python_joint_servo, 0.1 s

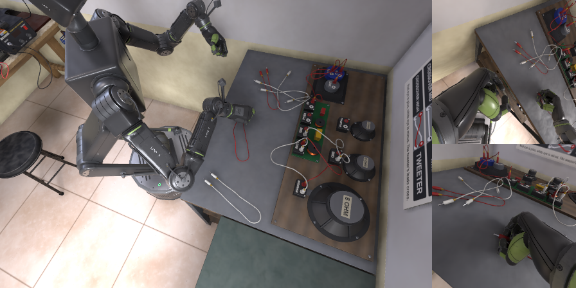R joints 24 46 -37 120 18 -75 86, 494 -204 -5, 24 35 -91, 87 -48 4, 0, tips 19 35 105, 19 55 107, 6 44 69, -10 40 61, -21 40 55. L joints 38 19 -19 109 57 -100 97, 476 50 120, -16 -87 -46, -68 -24 69, 4, tips 17 -33 107, 18 -61 108, 7 -43 74, -10 -40 66, -21 -40 59. Torso joints 301. Base. Camera 256 -732 807, 7 47 -88, 94 -32 -9
right.servo_j([0.428, 0.797, -0.654, 2.097, 0.319, -1.307, 1.494])
right.gripper.move(0.000)
right.move_thumb(0.019, 0.035, 0.105)
right.move_index(0.019, 0.055, 0.107)
right.move_middle(0.006, 0.044, 0.069)
right.move_ring(-0.010, 0.040, 0.061)
right.move_little(-0.021, 0.040, 0.055)
left.servo_j([0.672, 0.331, -0.339, 1.904, 0.996, -1.750, 1.699])
left.gripper.move(0.004)
left.move_thumb(0.017, -0.033, 0.107)
left.move_index(0.018, -0.061, 0.108)
left.move_middle(0.007, -0.043, 0.074)
left.move_ring(-0.010, -0.040, 0.066)
left.move_little(-0.021, -0.040, 0.059)
torso.move(0.301)
base.move(0.000, 0.000, 0.000)

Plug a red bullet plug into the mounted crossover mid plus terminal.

right.servo_j([0.415, 0.811, -0.633, 2.111, 0.322, -1.282, 1.504])
right.move_thumb(0.018, 0.041, 0.103)
right.move_index(0.020, 0.049, 0.103)
right.move_middle(0.006, 0.044, 0.067)
right.move_ring(-0.010, 0.040, 0.059)
right.move_little(-0.021, 0.040, 0.054)
left.move_thumb(0.017, -0.033, 0.106)
left.move_middle(0.007, -0.044, 0.073)
